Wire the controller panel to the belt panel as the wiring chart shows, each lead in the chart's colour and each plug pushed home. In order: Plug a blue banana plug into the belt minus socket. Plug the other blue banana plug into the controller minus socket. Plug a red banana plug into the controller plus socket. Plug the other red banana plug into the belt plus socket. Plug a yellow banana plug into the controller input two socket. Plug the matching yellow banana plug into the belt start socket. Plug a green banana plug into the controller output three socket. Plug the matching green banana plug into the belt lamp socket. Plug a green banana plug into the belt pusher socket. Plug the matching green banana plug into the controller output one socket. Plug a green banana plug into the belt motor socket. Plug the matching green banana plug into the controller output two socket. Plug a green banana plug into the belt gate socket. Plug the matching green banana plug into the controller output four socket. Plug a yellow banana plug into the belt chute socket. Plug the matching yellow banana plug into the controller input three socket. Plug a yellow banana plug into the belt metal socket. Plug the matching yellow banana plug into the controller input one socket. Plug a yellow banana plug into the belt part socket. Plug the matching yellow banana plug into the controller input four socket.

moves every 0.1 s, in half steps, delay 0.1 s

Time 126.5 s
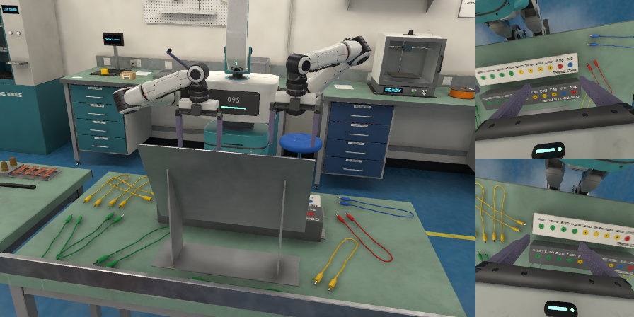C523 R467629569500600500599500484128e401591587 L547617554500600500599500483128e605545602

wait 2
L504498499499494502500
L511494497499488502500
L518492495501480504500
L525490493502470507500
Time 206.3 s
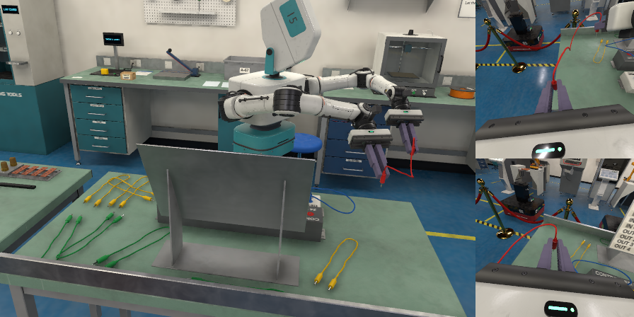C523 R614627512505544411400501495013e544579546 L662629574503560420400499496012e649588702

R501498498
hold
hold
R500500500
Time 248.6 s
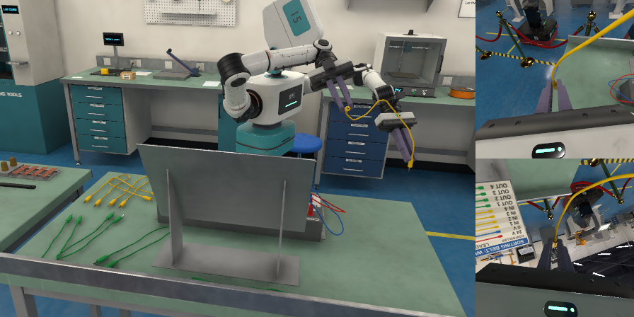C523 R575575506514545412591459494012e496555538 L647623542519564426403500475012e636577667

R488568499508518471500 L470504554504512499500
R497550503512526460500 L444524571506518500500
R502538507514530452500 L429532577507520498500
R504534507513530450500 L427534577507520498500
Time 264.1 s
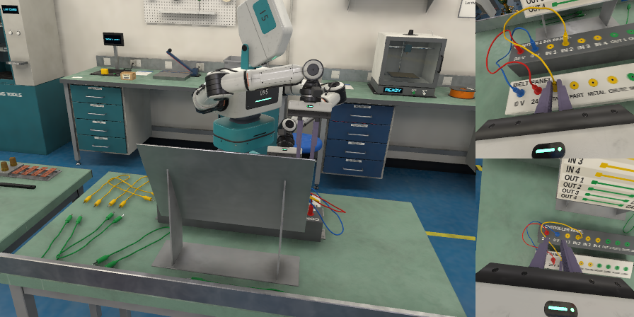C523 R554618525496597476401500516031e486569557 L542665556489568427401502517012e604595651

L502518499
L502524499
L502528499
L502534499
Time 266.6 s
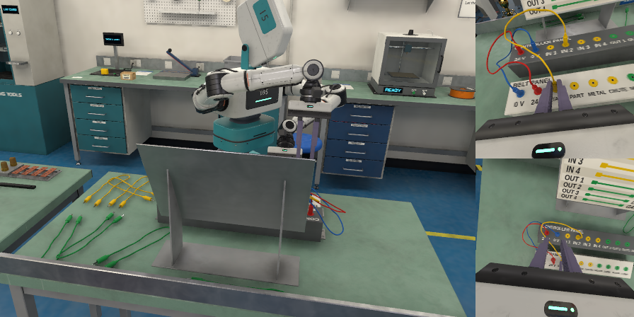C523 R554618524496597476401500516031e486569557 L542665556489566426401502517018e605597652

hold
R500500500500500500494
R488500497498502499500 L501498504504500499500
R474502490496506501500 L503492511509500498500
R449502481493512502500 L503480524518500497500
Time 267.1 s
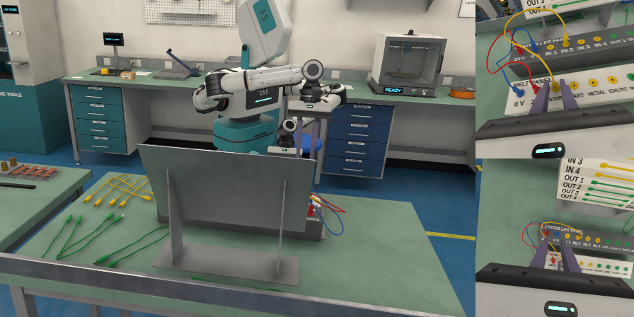C523 R553618524496597476401500517030e485569557 L543665557489567427401502517027e605597652

R425502472491518504500 L505472539528500496500
R408502465488522505500 L508464550537500494500
R401502462486524506500 L510460557544500492500
R402502465486524504500 L511456564546500493500
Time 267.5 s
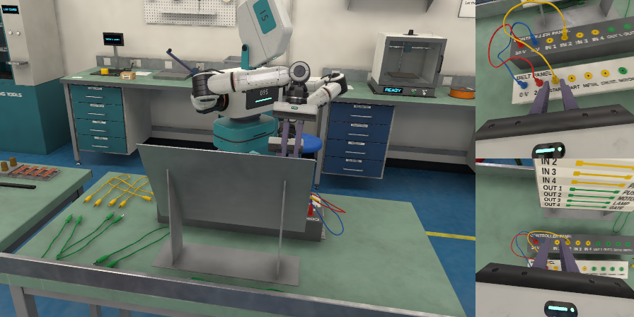C523 R535618517489594469405499531025e469571554 L544658566492582444401502517027e603581652

R408502467488522505500 L512452566546498493506
R430502475491518504500 L522442559535490494500
R455502485494512505500 L536432546518482495500
R478498491497506503500 L560436538500474494500
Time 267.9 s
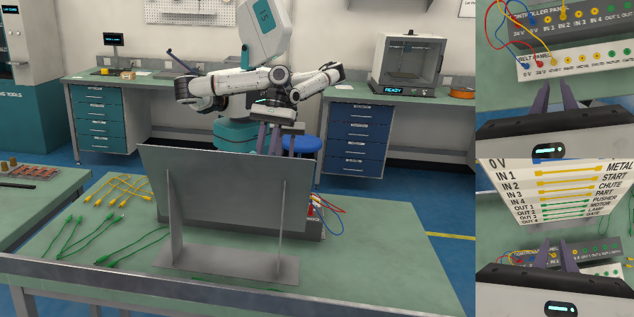C523 R518619511482591463411501545025e459573554 L548646579498595468401502513032e601571655

R494498498 L580448534487470494497
L598464535480466496500
L610476538478466498500e555476589
L613482540476466497507
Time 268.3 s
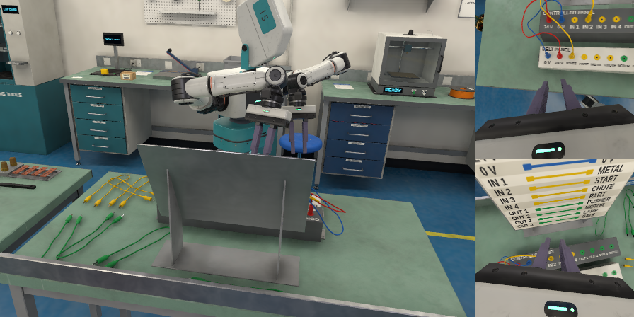C523 R516619510480591463411500546025e458573554 L563637586508592461400505492033e609565667

L613484541475466499500
L609486540475468499500
L604486537475470499500
L581490530482476499500e525512572
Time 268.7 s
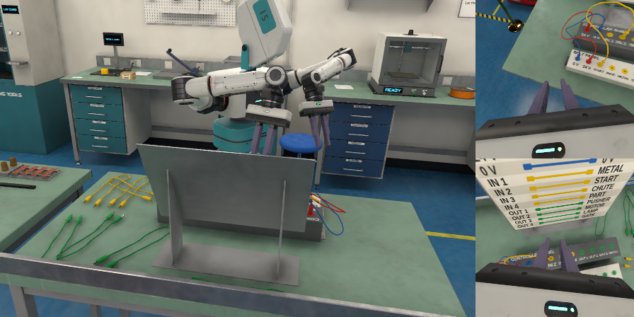C523 R516619510480591463411500546025e458573554 L588633595520583447406501467030e620565689

L555492520488484499500e513506548
L527496508494492498500
L508500502
hold
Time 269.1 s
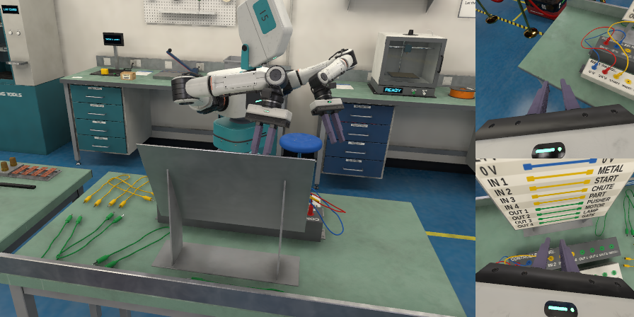C523 R516619510480591463411500546025e458573554 L601631600527576441411497455030e624567700

L500500500
hold
B497500507
B490500522
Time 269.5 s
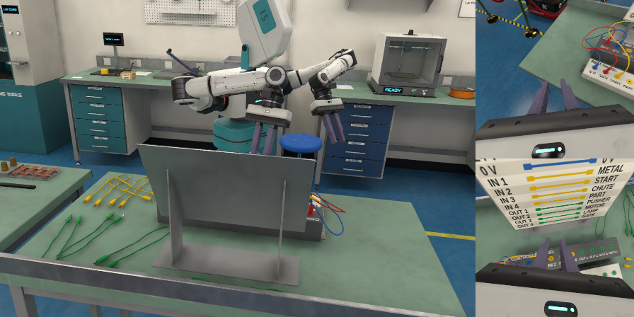C523 R516619510480591463411500546025e458573554 L601631600527576442411498455030e624567700

R501498502 B482499540
R503496505 L500498506 B476499554
L501498504 B472499562
R502500501 B471498564
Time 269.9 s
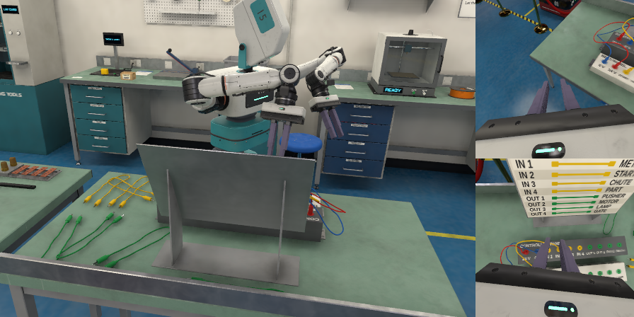C523 R532619519485591460406500534025e467573555 L604631620535576446417498444030e616567718

B474498559
B478499549
B485500535
R499502498 B493500518
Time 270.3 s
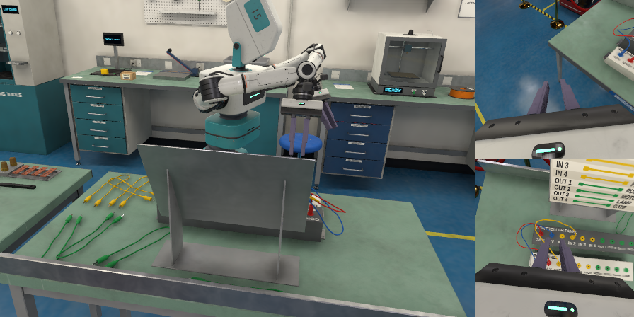C523 R550619534492591458402500518025e481573558 L604631645543576452428498431030e598567745

L501502496 B502500504
R499502496 B513500499
L501502496 B525500499
B536500499
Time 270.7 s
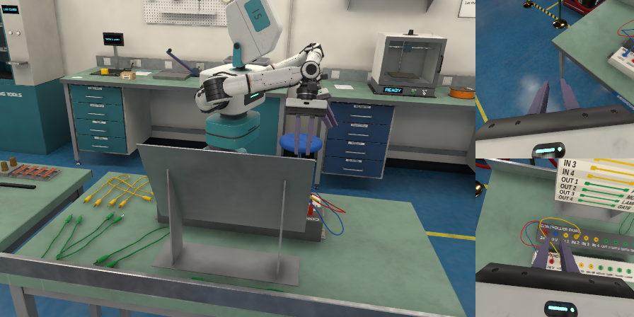C523 R554619534493591458401500516025e485573558 L606631645544576453429498430030e597567748

B545500499
B553500499
R501502498 B559500499
B563500499
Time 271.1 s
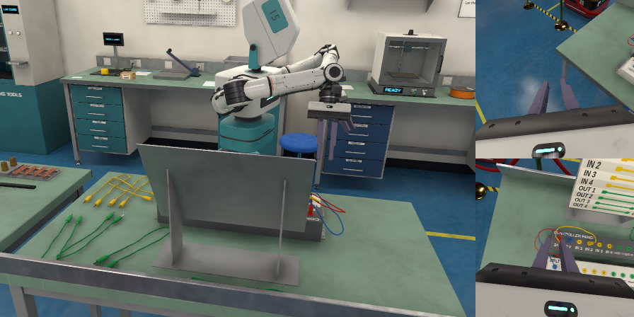C523 R573619524493591458401500517025e501573549 L625631635544576453429498430030e614567739

B565500499
B565500499
B562500499
B558499499
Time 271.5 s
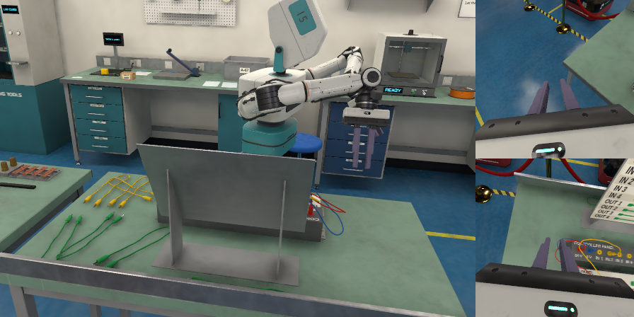C523 R597619510493591458401500517025e526573536 L650631621544577453429498430030e639567725

B552499499
B544500499
B535500499
B524500499
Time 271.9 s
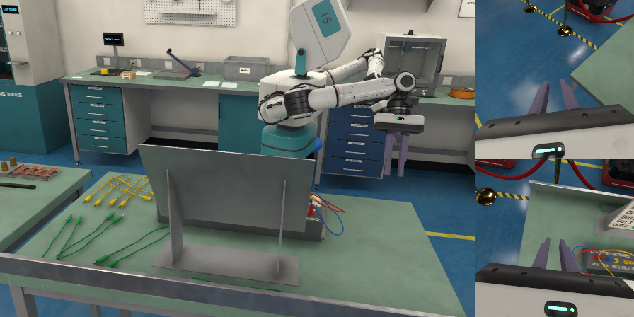C523 R618619498492591459402500517025e549573523 L671631609544577453428498430030e663567712

B512500500
hold
hold
hold
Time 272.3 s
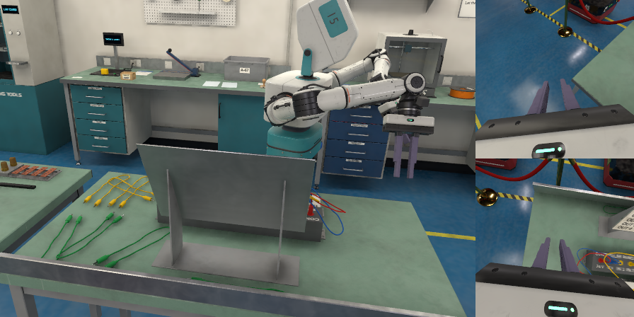C523 R620619497492591458402500517025e552573521 L673631608544577453428498430030e666567711

hold
hold
hold
hold
R487508488499506502500
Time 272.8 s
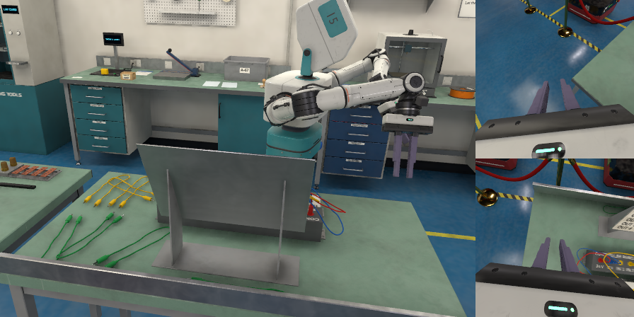C523 R620619497493591458402500517025e551573521 L673631608544576453428498430030e665567711

R472516475497512503500
R450530456496522507500
R432540440493532510500
R420546431490536512500
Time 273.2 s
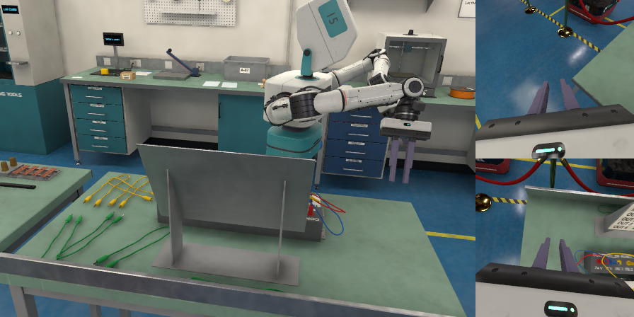C523 R614622492486590458404498526025e549575520 L673631608544576453428498430030e665567711

R415548427490538512500
R415548427488538511500
R415546427486536513500
R417546428484536512500e495518494
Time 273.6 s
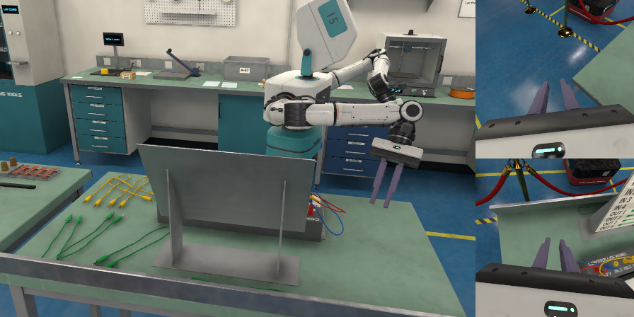C523 R596633476466584458415493553025e545581518 L673631608544576453428498430030e665567711

R417546428484536512500e499518496
R420548431482534511500e506522495
R424552434481532513500
R433560443481530513500
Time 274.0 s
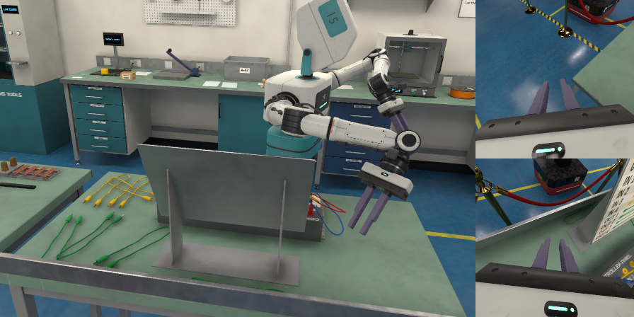C523 R576645458446574461436494577025e546587517 L673631608544576453428498430030e665567711

R443568454482526511500
R442568464485518508500
R438562471491510504500
R430554475494506500500
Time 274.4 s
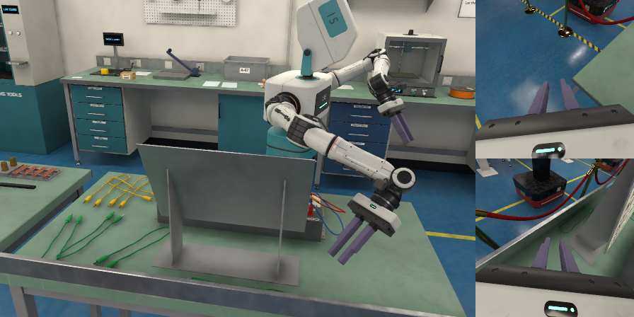C523 R564657449434566464450498587025e549593517 L673631608544576453428498430030e665567711

R428548477
R431542480
R439538482500498500500
R451534483
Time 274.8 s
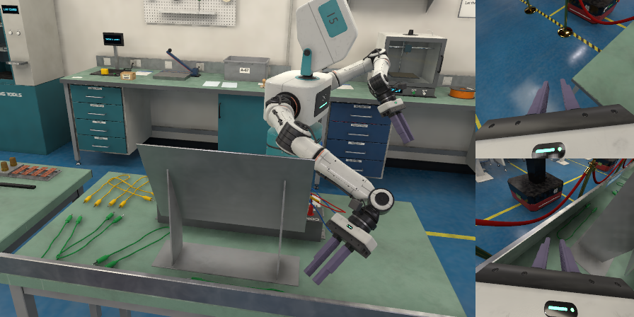C523 R548668444432564464453500588025e541598516 L673631608544576453428498430030e665567711

R460530486
R468524489
R472522490
R479516492
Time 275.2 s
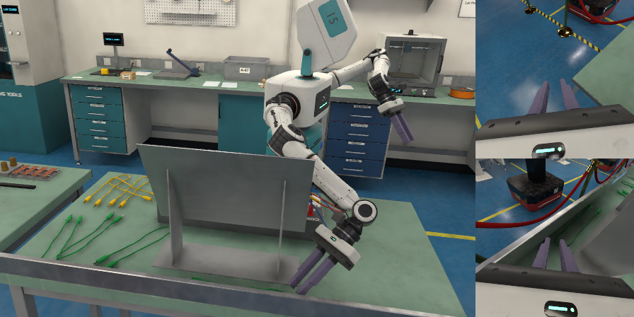C523 R538675441433564463452500588025e537601516 L673631608544576453428498430030e665567711

R487510496
R494504498
hold
R500500500
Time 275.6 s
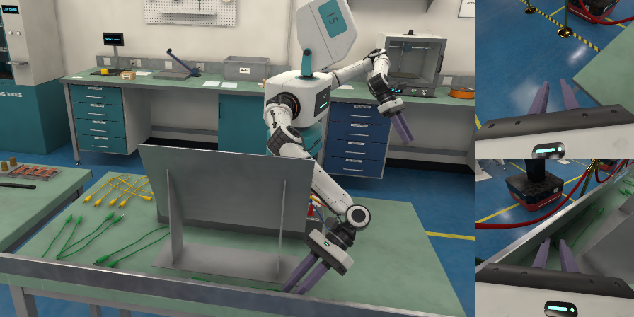C523 R535677440433564463452500588025e536602516 L673631608544576453428498430030e665567711

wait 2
R498500499
R494502498
R492504498
R492506498
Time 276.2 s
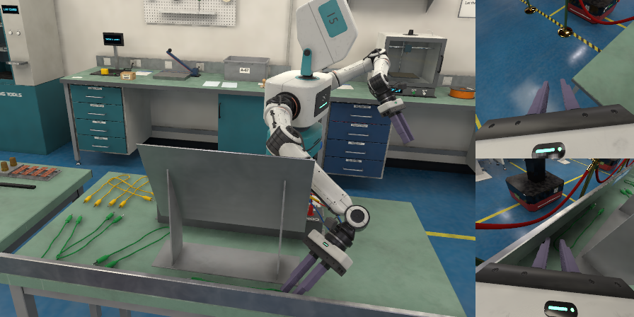C523 R534677440433564463452500588025e535602516 L673631608544576453428498430030e665567711

R495508496
R499508498
R500506500
R500506500
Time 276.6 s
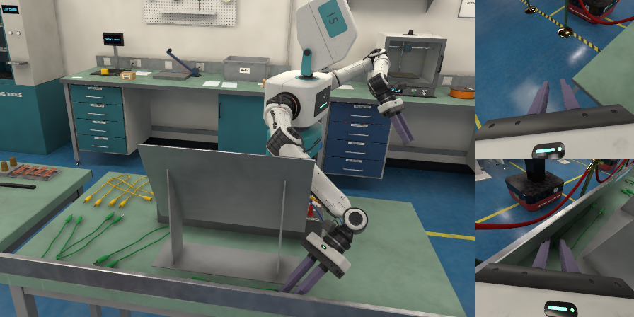C523 R534679439433564463452500588025e536602516 L673631608544576453428498430030e665567711

R500506500
R502506501
R502504501
R500504500
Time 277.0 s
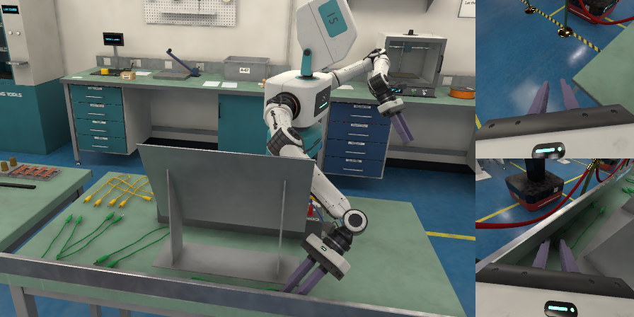C523 R534680439433564463452500588025e536603516 L673631608544576453428498430030e665567711

R500506500
R500510500
R500502500
hold
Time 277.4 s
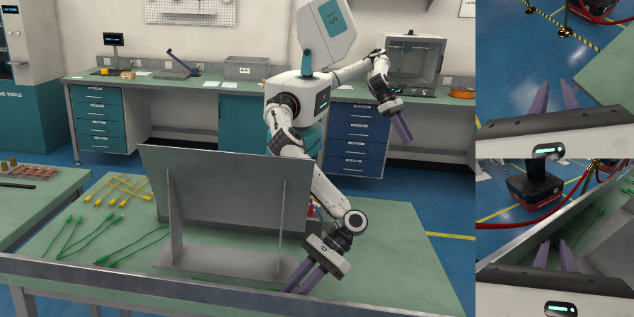C523 R534680439432564463452500588024e537603516 L673631608544576453428498430030e665567711

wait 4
R500502500500500500476
hold
hold
hold
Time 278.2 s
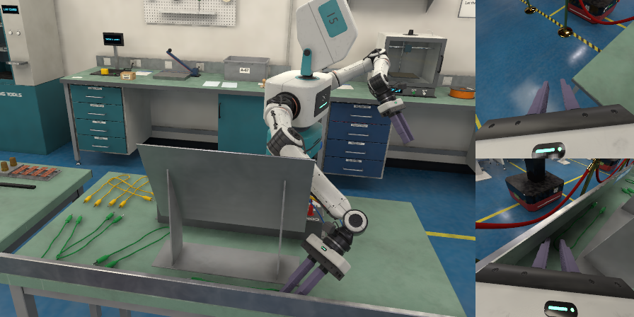C523 R534680439432564463452500588024e536603516 L673631608544576453428498430030e665567711

hold
hold
hold
hold
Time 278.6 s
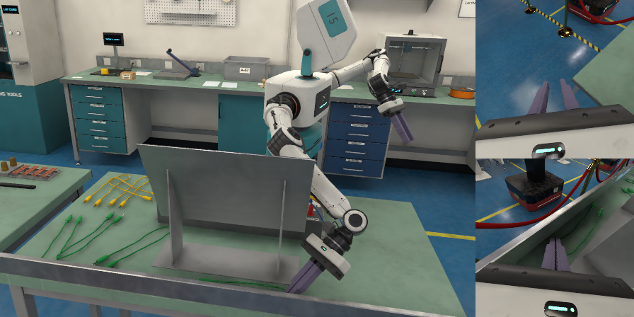C523 R534680439432564463452500588002e536603516 L673631608544576453428498430030e665567711

R506498500
R515494498
R529488500
R543486502
R560488501500498500500
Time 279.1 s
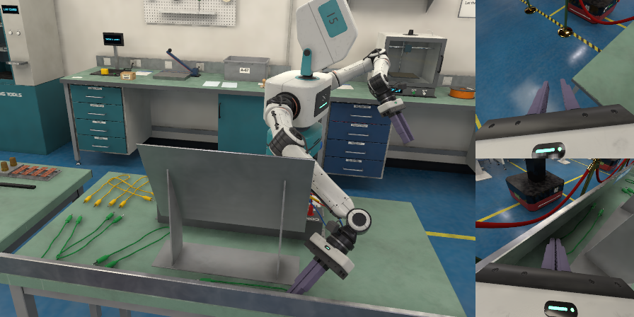C523 R537679439433564463452500588002e539603516 L673631608544576453428498430030e665567711

R575492501500496500500
R585494502500496500500
R589496503500494500500
R591496504500494500500
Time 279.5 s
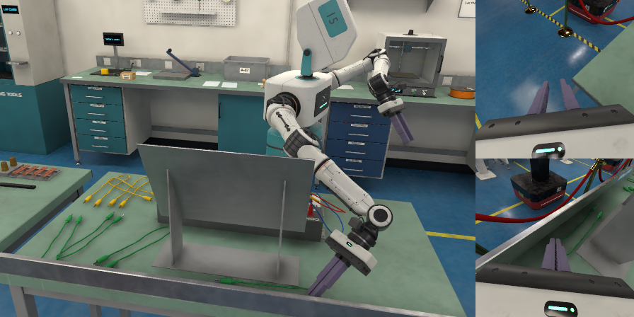C523 R553677440433564462450500587002e551604517 L673631608544576453428498430030e665567711

R590496506500494500500
R595496511500490500500
R594498519500486500500
R595498526498484499500
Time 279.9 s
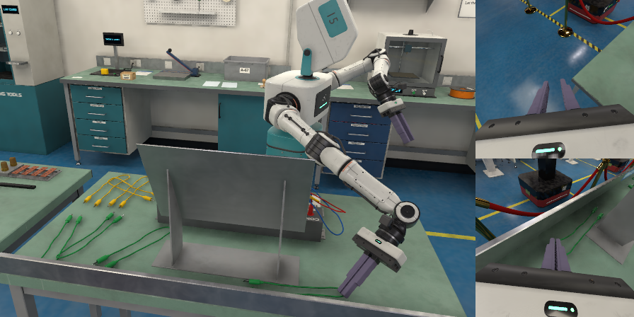C523 R575676442436564458445500583002e571609523 L673631608544576453428498430030e665567711

R596498528498484499500
R595496532500484500500
R591498537500484500500
R582498547500484500500
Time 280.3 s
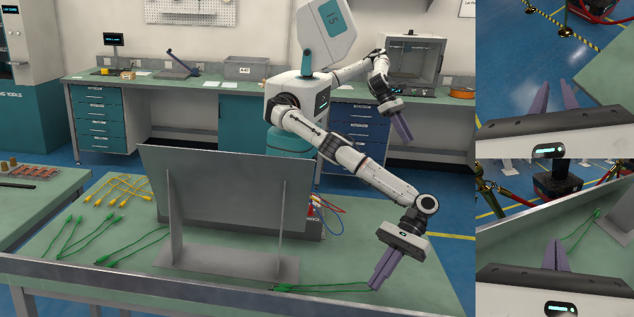C523 R596675449442564450435500576002e581609529 L673631608544576453428498430030e665567711

R572498559500484500500
R558498571500484500500
R549500581502486501500
R546500584502486501500e502472501
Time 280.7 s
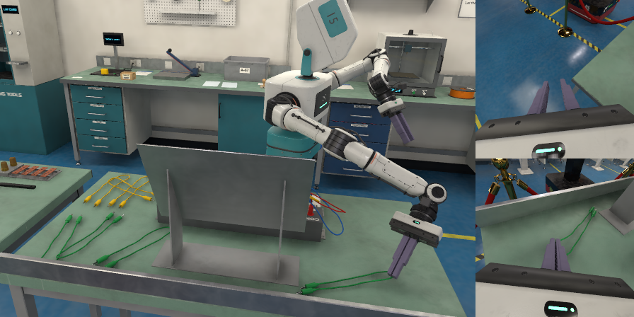C523 R610675461448564443427501568002e581605528 L673631608544576453428498430030e665567711

R546500586502486501500
R539502587500486500500
R531504586500488500500
R520502587502490501500
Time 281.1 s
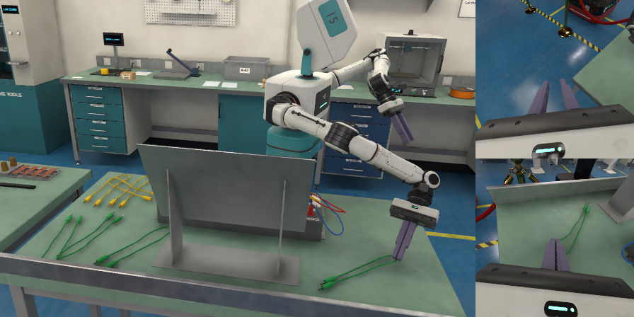C523 R620675482456564437419501558002e582600529 L673631608544576453428498430030e666567711

R513502589502490501500
R509502590502492501500
R509502590502492501500
R510502588500492500500
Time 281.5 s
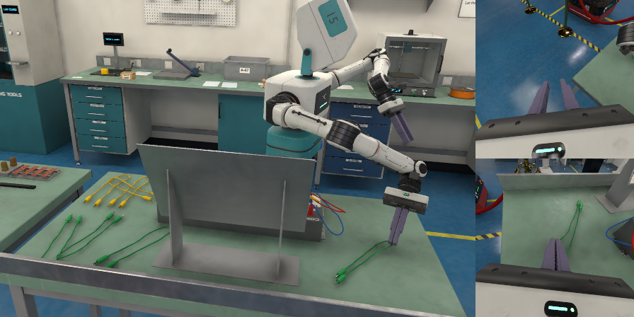C523 R623675499460564434415500552002e583599530 L673631608544576453428498430030e666567711

R510504588500490500500
R509504590502490501500
R508504586502492501500e534500527
R506508571499494502500e535494529
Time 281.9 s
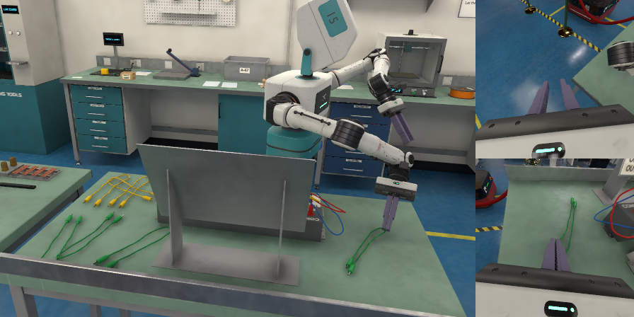C523 R625676521466564431410501544002e590600535 L673631608544576453428498430030e666567711

R506512552500496500500e529490527 Le499500502
R504512530502498501500e518492518
R501510511e507502506
R500506500500500500500
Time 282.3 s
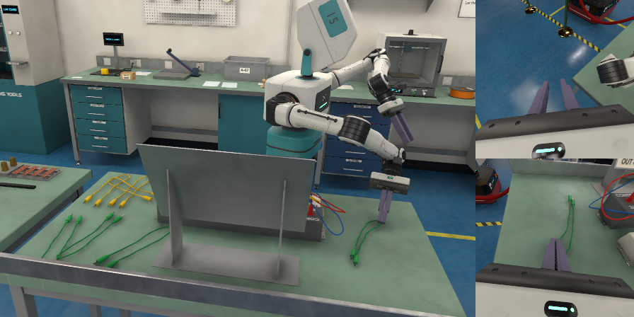C523 R626678531468564430409500542002e594599539 L673631608544576453428498430030e665567711

hold
hold
hold
R510496495
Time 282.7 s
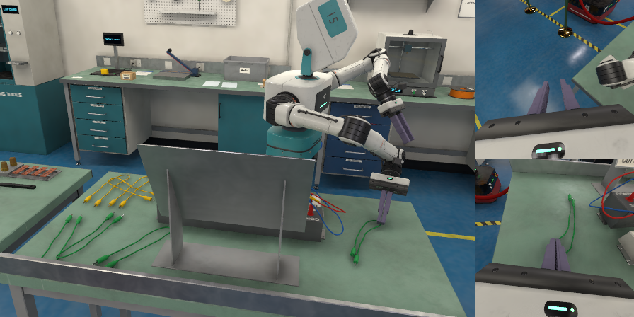C523 R626679531468564430409500542002e594599539 L673631608544576453428498430030e665567711

R520492487500498500500
R535486475
R546482465500496500500
R551482461500494500500
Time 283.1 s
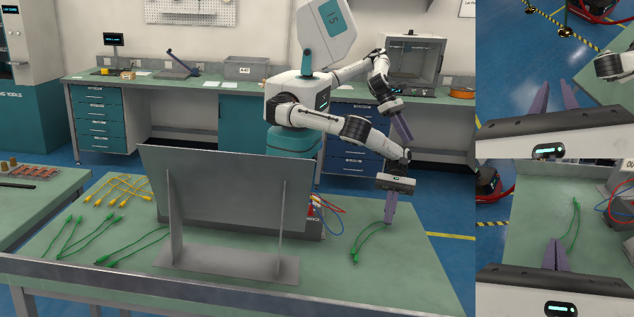C523 R631677527468564430409500541002e595598540 L673631608544576453428498430030e665567711

R552486459
R549494462499496498500
R544500471499494498500
R540506493
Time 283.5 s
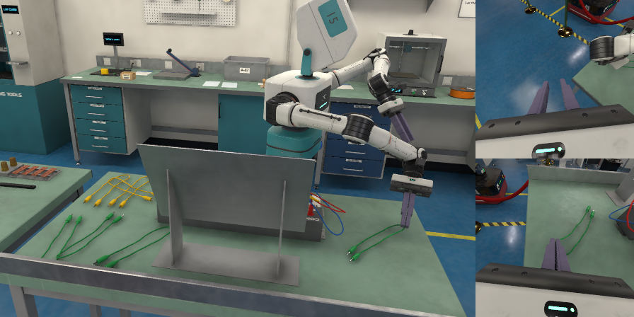C523 R642674519471564429408500538002e598598543 L673631608544576453428498430030e665567711

R534510512
R526516518500498500500
R518516516
R510514509
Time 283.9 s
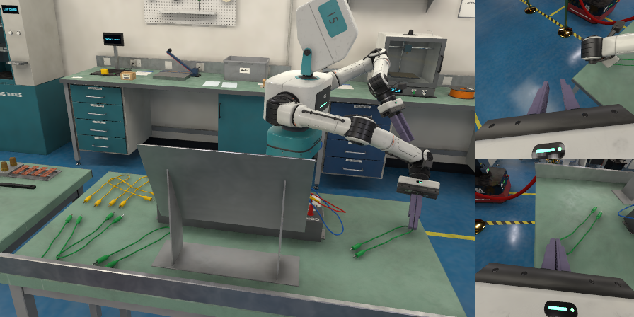C523 R649677521472564429407500537002e602601549 L673631608544576453428498430030e665567711

R505510504
R502506501
hold
hold
